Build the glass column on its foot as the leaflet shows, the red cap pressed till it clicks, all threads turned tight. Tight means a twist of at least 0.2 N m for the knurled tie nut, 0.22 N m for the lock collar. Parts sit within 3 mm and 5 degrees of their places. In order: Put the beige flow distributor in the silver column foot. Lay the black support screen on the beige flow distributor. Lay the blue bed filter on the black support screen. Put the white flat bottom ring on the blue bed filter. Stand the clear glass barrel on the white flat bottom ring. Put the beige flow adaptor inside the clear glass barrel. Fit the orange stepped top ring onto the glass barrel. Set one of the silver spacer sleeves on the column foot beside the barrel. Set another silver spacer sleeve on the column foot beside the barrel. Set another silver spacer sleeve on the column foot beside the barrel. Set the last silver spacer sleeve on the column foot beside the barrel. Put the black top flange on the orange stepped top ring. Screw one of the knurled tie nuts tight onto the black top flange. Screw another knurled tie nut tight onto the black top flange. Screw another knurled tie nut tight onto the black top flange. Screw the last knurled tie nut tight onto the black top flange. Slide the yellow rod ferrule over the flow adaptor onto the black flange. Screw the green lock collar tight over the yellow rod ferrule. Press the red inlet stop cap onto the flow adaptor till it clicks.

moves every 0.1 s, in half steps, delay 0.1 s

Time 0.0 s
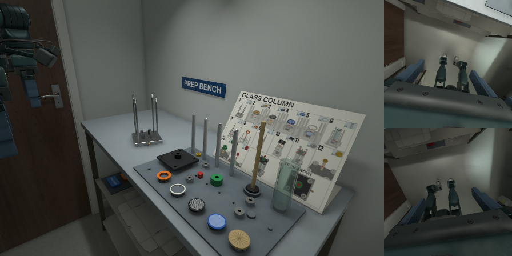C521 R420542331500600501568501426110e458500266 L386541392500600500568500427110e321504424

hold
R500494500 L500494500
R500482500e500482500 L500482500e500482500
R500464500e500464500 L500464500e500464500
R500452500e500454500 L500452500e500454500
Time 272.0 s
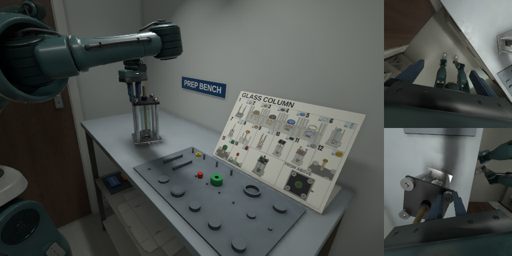C521 R441553460500600501436500423024e483496397 L348524469500600500597500475110e276488461

R500504500500610500500
R500504500500612500500
R500504500500614500500e498492500
R498504500500612500500
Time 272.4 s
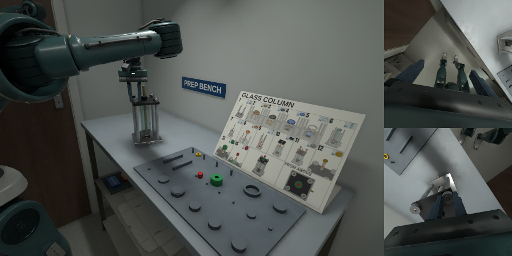C521 R442553460500600501400500490024e483495396 L348524469500600500597500475110e276488461

R498504500500612500500
R498504500500612500500
R498504500500610500500e498492500
R498504500500612500500
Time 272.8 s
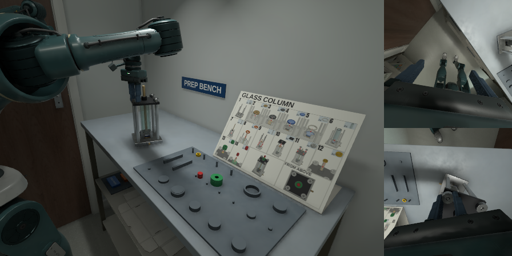C521 R442553460500600501424499565024e483494396 L348524469500600500597500475110e276488461

R498504500500612500500
R498504502500612500500
R496502502500610500500e496488502
R496502502500612500500
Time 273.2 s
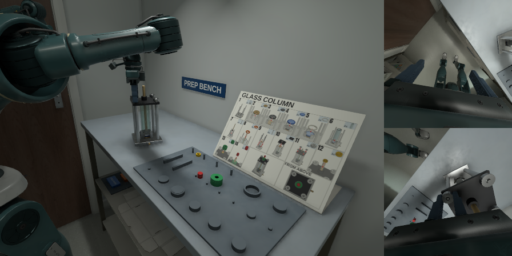C521 R442553460500600501495499600024e483493396 L348524469500600500597500475110e276488461

R496502502500606500500
R496502502500568500500
R496502502500526500500
hold
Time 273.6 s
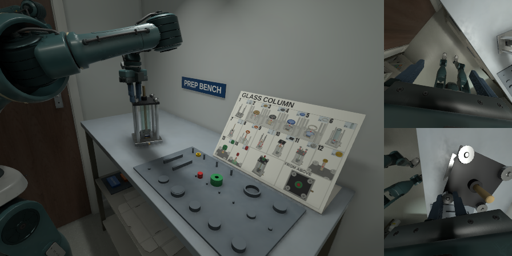C521 R442553460500600501559499581024e483491396 L348524469500600500597500475110e276488461

hold
R500500500500500500500
hold
hold
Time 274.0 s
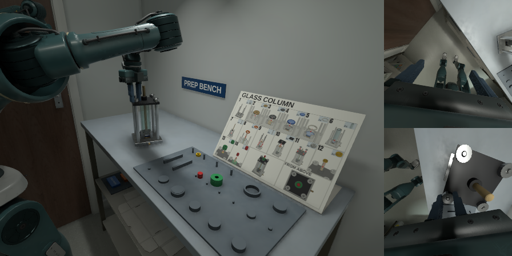C521 R442553460500600501561499579024e483491396 L348524469500600500597500475110e276488461

hold
R498500502500500500511
hold
R500500500
hold
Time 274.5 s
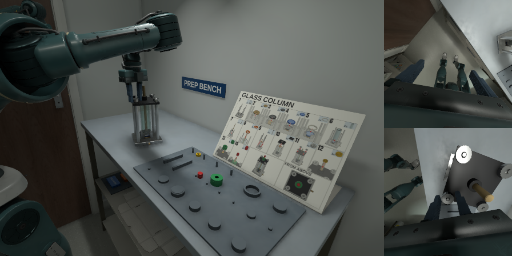C521 R442553460500600501561499579035e483491396 L348524469500600500597500475110e276488461

R500500500500496500500
R498502502500462500500
R498502502500418500500
R498502500500392500500
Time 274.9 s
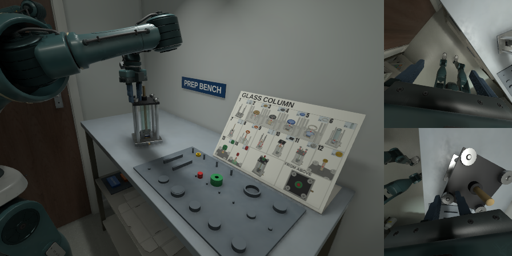C521 R441553460500600501545499589035e483491396 L348524469500600500597500475110e276488461

R500502500500386500500
R500500500500384500500e500504502
R502500500500384500500
R500500500502384500500
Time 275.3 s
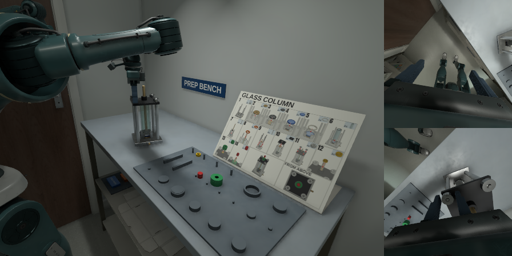C521 R441553460500600501464499593035e483493396 L348524469500600500597500475110e276488461

R500500500500386500500
R500500500500386500500e500502500
R500500500500386500500
R500500500500384500500
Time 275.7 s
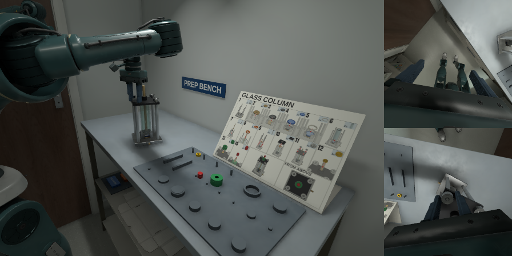C521 R441554460500600501407499537035e483495396 L348524469500600500597500475110e276488461

R500500500500384500500
R502500500500384500500e502502498
R500500500500384500500
R500500500500384500500
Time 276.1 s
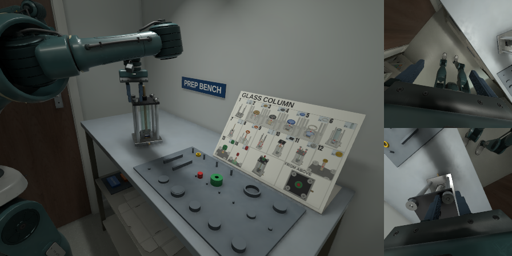C521 R442553460500600501411500455035e483496396 L348524469500600500597500475110e276488461

R500502500500384500500
R500500500500384500500
R500500500500384500500e500500500
R500500500500384500500
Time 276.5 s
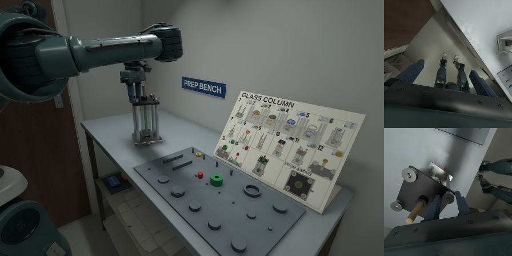C521 R441554460500600501474501403035e484498397 L348524469500600500597500475110e276488461

R500500500500386500500
R500500500500384500500
R500500502500384500500
R500500500500384500500e500500500
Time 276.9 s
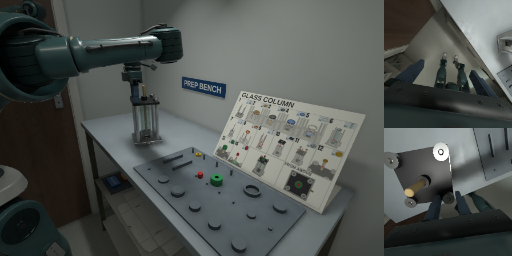C521 R441553460500600501554501416035e484498397 L348524469500600500597500475110e276488461

R500500500500386500500
R500500500500386500500
R500500500500388500500
R500500500500422500500
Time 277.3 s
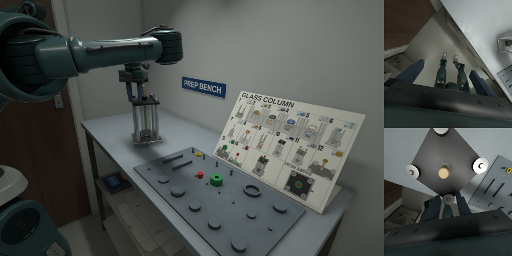C521 R441554460500600501599501484035e484499397 L348524469500600500597500475110e276488461

R500500500500468500500
hold
R500500500500500498465
hold
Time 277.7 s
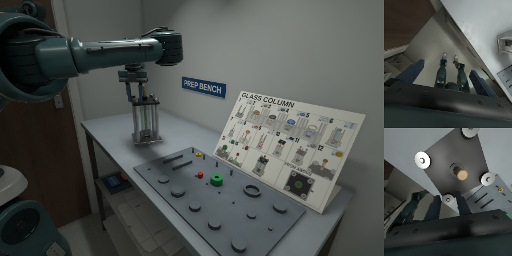C521 R441554460499600501600500508035e484500397 L348524469500600500597500475110e276488461

R500500500500500500500
hold
R500500500500502500500
R500500500500536500500e500492498
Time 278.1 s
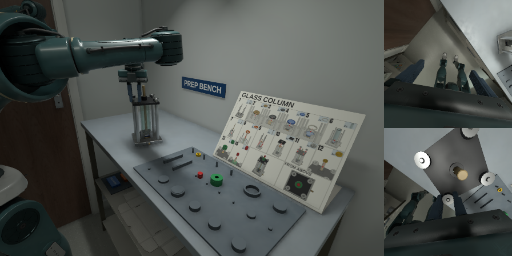C521 R442554460500600501600500508024e484500397 L348524469500600500597500475110e276488461

R500500500500578502500
R498500500500600502500
R498500500500606500500
R498500500500608500500e500492498
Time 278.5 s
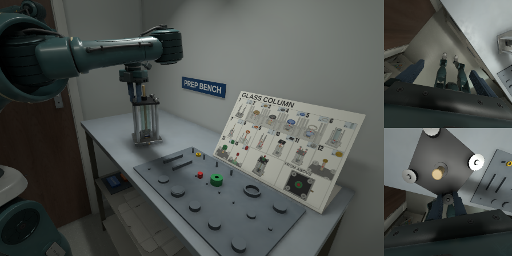C521 R442554460500600501589500455024e484499397 L348524469500600500597500475110e276488461

R498500500500608502500
R498500500500606500500
R498500500502606500500
R496500502502608500500e500492498
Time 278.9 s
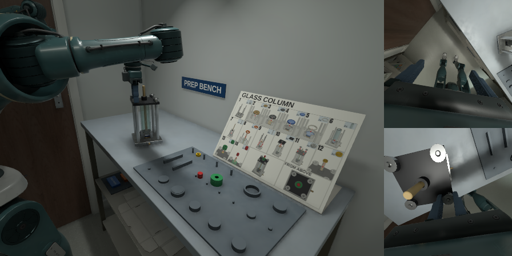C521 R442554460500600500532500405024e484498397 L348524469500600500597500475110e276488461

R496500502502608500500
R496500502502608500500
R496500502502608500500
R496500502502606500500e500492498
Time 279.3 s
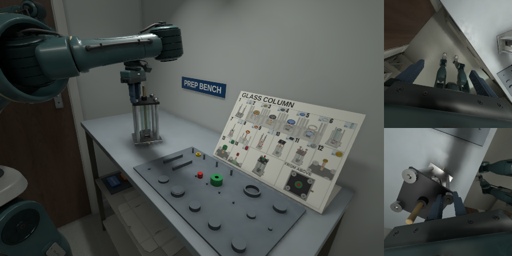C521 R442554460500600500455500411024e484497397 L348524469500600500597500475110e276488461

R496500504502606500500
R496498504502608500500
R498498504502608500500
R498498504502608500500e498492500
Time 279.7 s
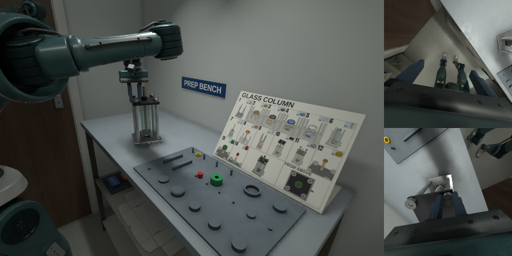C521 R442554460500600500405500468024e483496397 L348524469500600500597500475110e276488461

R498498504502608500500
R498498504502606500500
R498498504502608500500
R500498504502608498500e498490500
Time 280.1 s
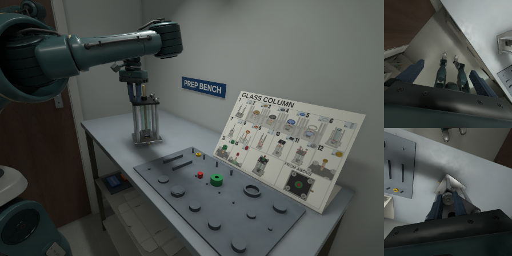C521 R441554460499600500410499544024e483495396 L348524469500600500597500475110e276488461

R500498504502608498500
R500498504500606498500
R500498504500606500500e496488502
R500498504500608500500
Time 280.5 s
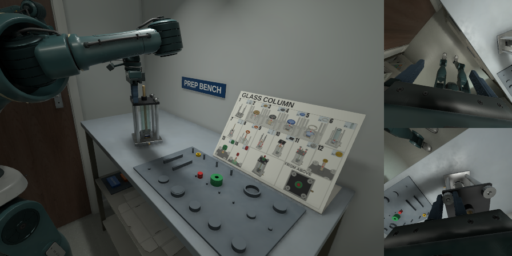C521 R441554460500600501467499594024e483494396 L348524469500600500597500475110e276488461

R500498502500608500500
R500498502500606500500
R500498502500606500500
R500498502500574500500e498492500
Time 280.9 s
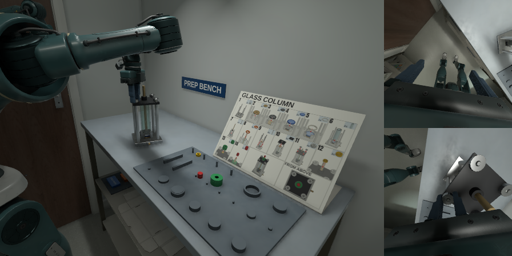C521 R441554460500600501543499590024e483492396 L348524469500600500597500475110e276488461

R500498502500530500500
hold
hold
R500498500500500500511
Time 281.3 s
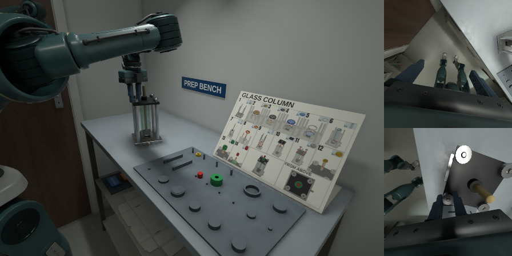C521 R441554460500600501562500578024e483491396 L348524469500600500597500475110e276488461

hold
hold
hold
R500502500500482500500
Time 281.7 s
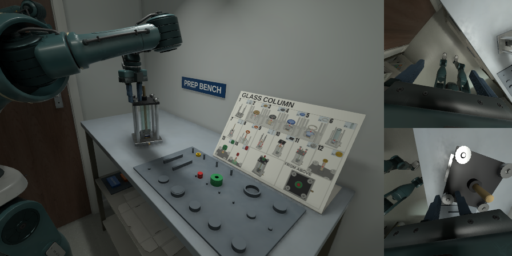C521 R441553460500600501562499578035e483491396 L348524469500600500597500475110e276488461

R500500500500440500500
R500500500500404500500
R500500500500388500500e500504502
R502500500500384498500
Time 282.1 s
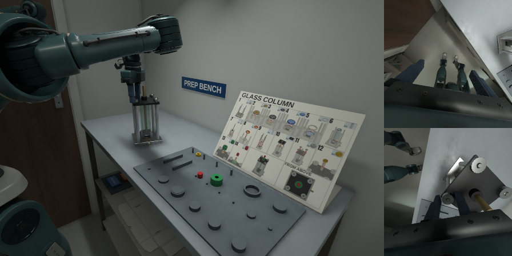C521 R441553460499600501519499598035e483492396 L348524469500600500597500475110e276488461

R500500500500384498500
R500500500500384500500
R500500500500386502500e502504498
R500500500500386500500
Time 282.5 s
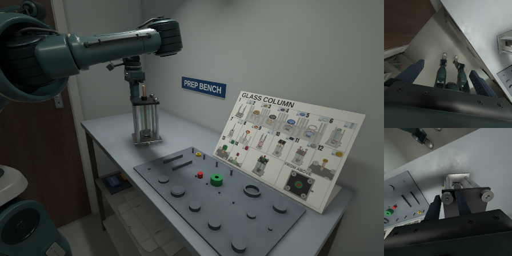C521 R441553460500600501439499579035e483494397 L348524469500600500597500475110e276488461

R500500500500384500500
R500500500500384500500
R502500500500384500500
R500500500500386500500e500502500
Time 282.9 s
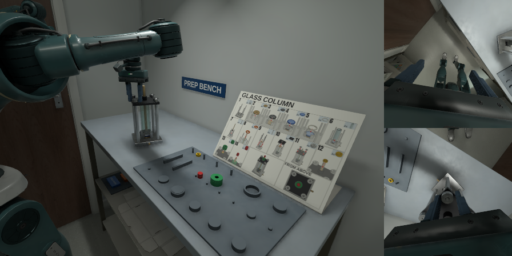C521 R441553460500600501400500507035e483495397 L348524469500600500597500475110e276488461

R500500500500386500500
R500500500500384500500
R500500500500384500500
R500500500500384500500e500500500
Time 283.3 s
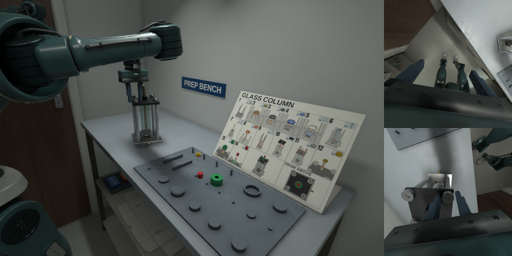C521 R441554460500600501428500431035e484497397 L348524469500600500597500475110e276488461

R500500500500386500500
R500500500500386500500
R500500500500384500500
R500500500500384500500
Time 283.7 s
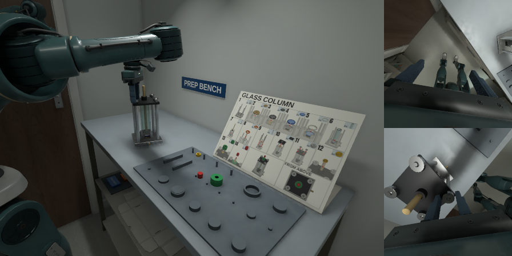C521 R441554460500600501502501400035e484497397 L348524469500600500597500475110e276488461

R500500500500386500500e500500500
R500500500500384500500
R500500500500384500500
R500500500500386500500
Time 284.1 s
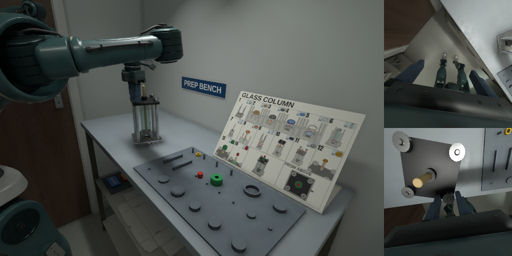C521 R441553460499600501576501435035e484498397 L348524469500600500597500475110e276488461

R500500500500386498500
R500500500500402498500e500498500
R500500500500444500500
R500500500
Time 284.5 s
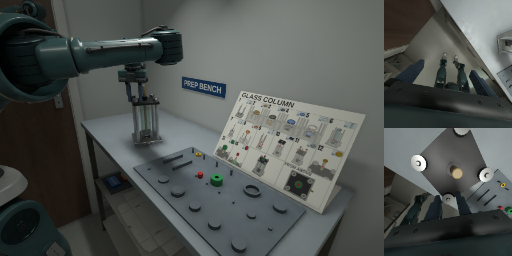C521 R441553460500600501600500504035e484500397 L348524469500600500597500475110e276488461

hold
R500500500500502500465
hold
hold
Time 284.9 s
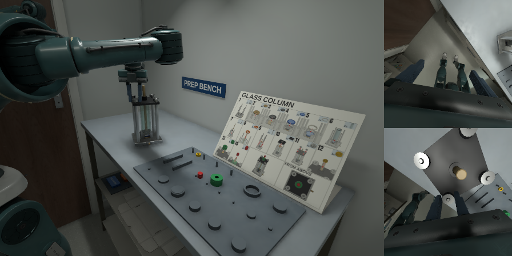C521 R442554460500600501600500506026e484499397 L348524469500600500597500475110e276488461

hold
R500500500500516500500
R500500500500560500500
R500500500500598500500
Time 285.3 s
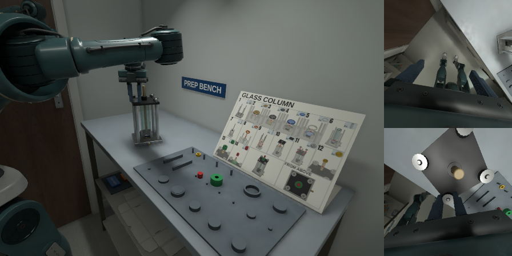C521 R442554460500600501600500497024e484499397 L348524469500600500597500475110e276488461

R498500500500612500500
R498500500500614500500e498488500
R498500500500616500500
R498500500500616500500
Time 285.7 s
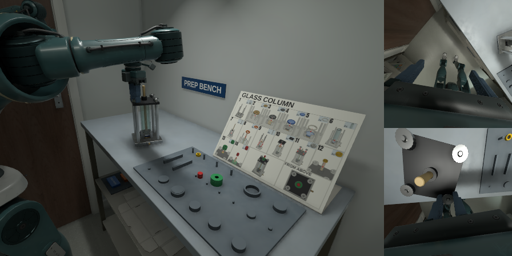C521 R442554460500600501566501425024e484499397 L348524469500600500597500475110e276488461

R498500500500616502500
R496500502500614502500
R496500502500616500500e498492502
R496500502502616500500
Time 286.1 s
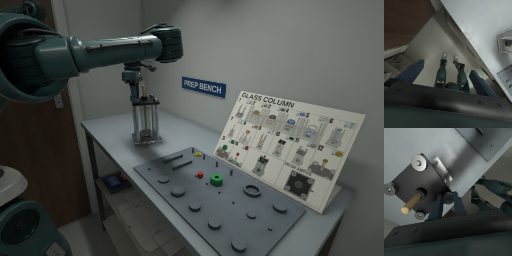C521 R442554460500600501489501401024e484498396 L348524469500600500597500475110e276488461

R496500502502614500500
R496500502502616500500
R496500504502616500500e498490500
R498498504502616500500
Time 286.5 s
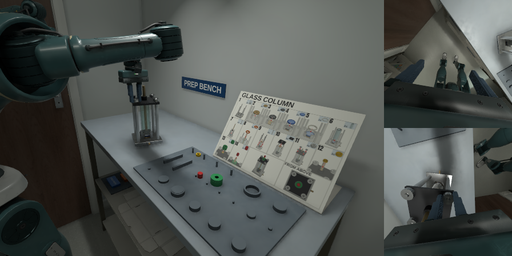C521 R442554460500600500418500442024e484497396 L348524469500600500597500475110e276488461

R498498504502614500500
R498498504502616500500
R498498504502616500500e498490500
R498498504502616500500
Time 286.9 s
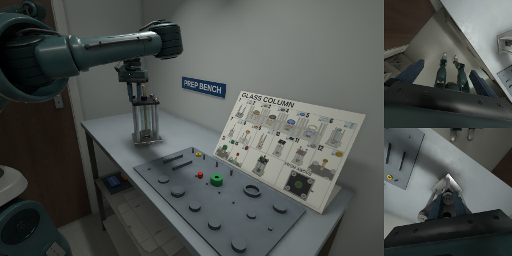C521 R442554460500600500402499522024e484496396 L348524469500600500597500475110e276488461

R500498504502614500500
R500498504502614500500
R500498504500616498500e496488502
R500498504500616498500
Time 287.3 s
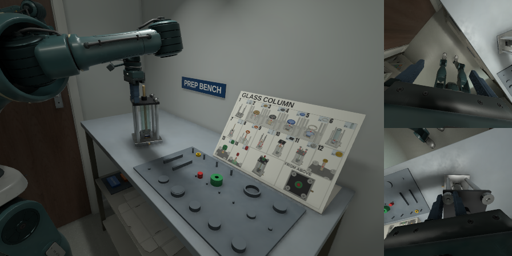C521 R441554460499600501450499587024e483494396 L348524469500600500597500475110e276488461

R500498504500616500500
R500498502500616500500
R500498502500616500500e496486500
R500498502500598500500
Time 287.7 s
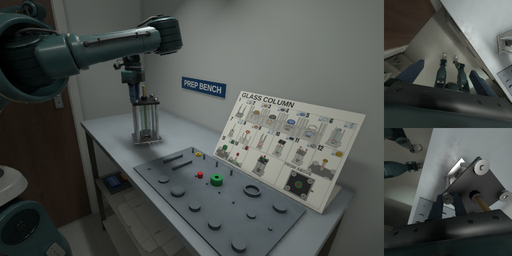C521 R441554460499600501532499595024e483493396 L348524469500600500597500475110e276488461

R500498502500556500500
hold
hold
R500498500500500498511
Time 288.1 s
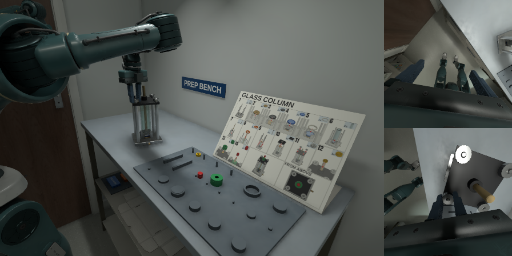C521 R441554460499600501562500578024e483491396 L348524469500600500597500475110e276488461

hold
hold
R500500500
R500500500500496500500
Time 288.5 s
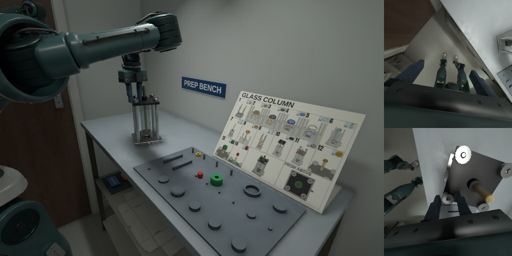C521 R441553460500600501562499578035e482491396 L348524469500600500597500475110e276488461

R500500500500462500500
R500500500500418500500
R500502500500392500500
R500502500500386500500
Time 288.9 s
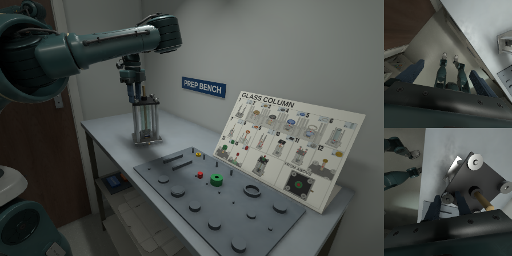C521 R441553460500600501528499596035e483492396 L348524469500600500597500475110e276488461

R502500500500384500500e502502498
R500500500500386500500
R500500500500384500500
R500500500500384500500
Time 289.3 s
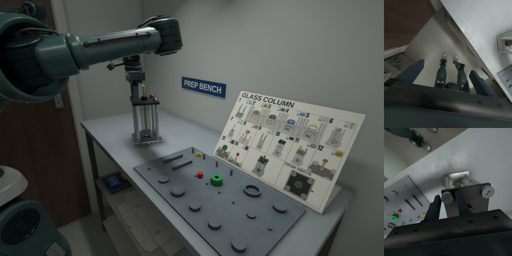C521 R441554460500600501448499585035e483493396 L348524469500600500597500475110e276488461

R500500500500386500500
R500500500500386500500e500500500
R500500500500386498500
R500498500500386500500
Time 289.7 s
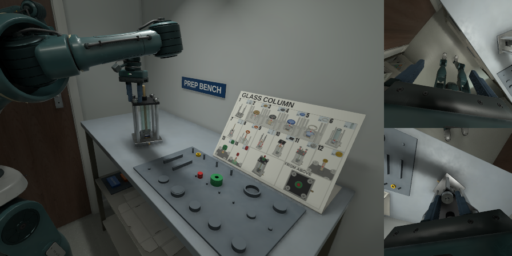C521 R441554460500600501402499518035e483495396 L348524469500600500597500475110e276488461

R500500498500386500500
R502500500500384500500
R500502500500384500500e500500500
R500500500500384500500
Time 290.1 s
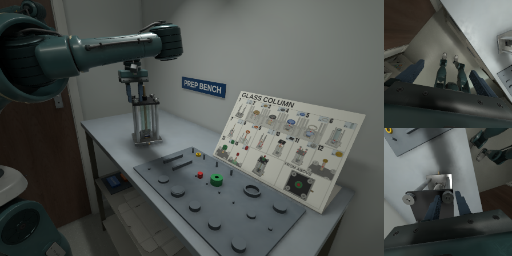C521 R442554460500600501421500439035e484497396 L348524469500600500597500475110e276488461

R500500500500386500500
R500500500500386500500
R500500500500386500500
R500500500500384500500
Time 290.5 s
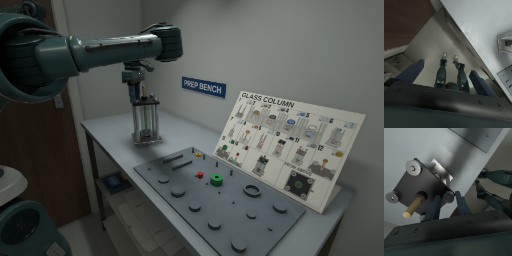C521 R441553460500600501492501400035e484497397 L348524469500600500597500475110e276488461

R500500500500384500500e500500500
R500500500500384500500
R500500500500386500500
R500500500500386498500
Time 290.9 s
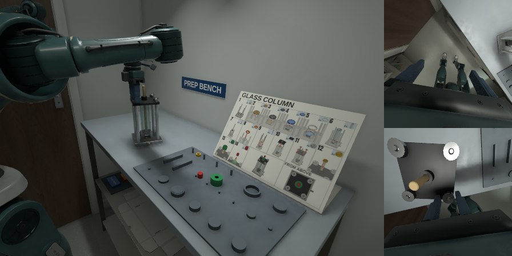C521 R441553460499600501569501427035e484498396 L348524469500600500597500475110e276488461

R500500500500384498500
R500500500500386500500e500500500
R500500500500422500500
R500500500500468500500
